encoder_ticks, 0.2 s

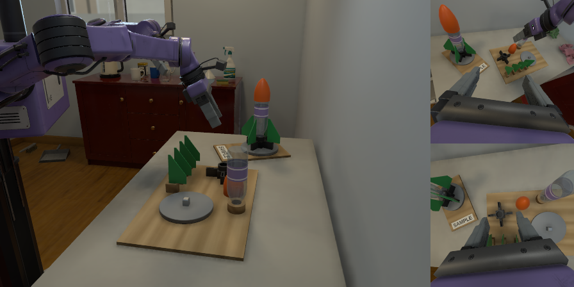R joints 118 43 64 99 -72 -80 -86, 607 -199 211, 45 -6 -89, -23 -97 -5, 59. L joints 125 59 68 118 103 43 -10, 517 82 310, 41 -68 -61, -81 -58 10, 94. Torso joints 745. Base. Camera 437 -1103 486, 17 92 -36, 98 -18 0
3396,2535,2773,3180,1224,1133,1070,59,3469,2724,2821,3391,3217,2540,1932,94,745,0,0,2048

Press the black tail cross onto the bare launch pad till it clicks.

3317,2445,2747,3083,1183,1183,1083,56,3469,2724,2821,3391,3217,2539,1932,94,745,0,0,2048
